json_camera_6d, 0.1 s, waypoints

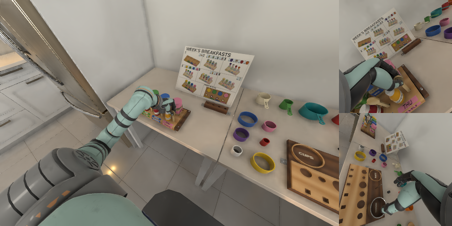R 676 125 147, 9 67 74, -25 -70 66, 64, tips 12 1 105, 18 78 105, 4 78 105. L 17 -3 587, 32 69 65, -55 70 -46, 1, tips 14 -32 104, 17 -45 105, 4 -45 105. Base. Head 33 40. Camera 1341, -9 -67 -74
{"right": {"position": [0.676, 0.125, 0.147], "rotation": [-0.963, 0.245, -0.109, -0.254, -0.703, 0.664], "gripper": 0.064, "thumb": [0.012, 0.001, 0.105], "index": [0.018, 0.078, 0.105], "middle": [0.004, 0.078, 0.105]}, "left": {"position": [0.017, -0.003, 0.587], "rotation": [0.773, 0.207, -0.600, -0.547, 0.697, -0.464], "gripper": 0.001, "thumb": [0.014, -0.032, 0.104], "index": [0.017, -0.045, 0.105], "middle": [0.004, -0.045, 0.105]}, "base": [0.000, 0.000, 0.000], "head": [0.578, 0.702]}

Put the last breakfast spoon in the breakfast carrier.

{"right": {"position": [0.677, 0.125, 0.147], "rotation": [-0.963, 0.245, -0.109, -0.254, -0.703, 0.664], "gripper": 0.064, "thumb": [0.012, 0.001, 0.105], "index": [0.018, 0.078, 0.105], "middle": [0.003, 0.078, 0.105]}, "left": {"position": [0.018, 0.000, 0.590], "rotation": [0.771, 0.203, -0.603, -0.547, 0.697, -0.464], "gripper": 0.000, "thumb": [0.013, -0.037, 0.103], "index": [0.018, -0.042, 0.104], "middle": [0.004, -0.044, 0.104]}, "base": [0.000, -0.001, 0.000], "head": [0.571, 0.702]}
